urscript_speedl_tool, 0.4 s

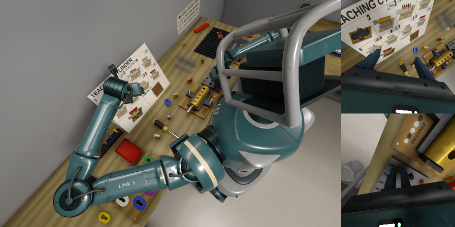R 238 788 606, 0 100 0, -98 0 -18, 12. L -209 542 391, -10 85 52, 98 0 19, 90. Base. Camera 823, -6 88 47, 100 7 0

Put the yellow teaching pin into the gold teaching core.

speedl(in_tool([0.001, 0.003, -0.109, 0.00, 0.00, 0.00]), a=5) # right
rq_move(254) # right
speedl(in_tool([0.000, 0.000, 0.000, 0.00, 0.00, 0.00]), a=5) # left
rq_move(46) # left
set_base([0.000, 0.000, 0.000])
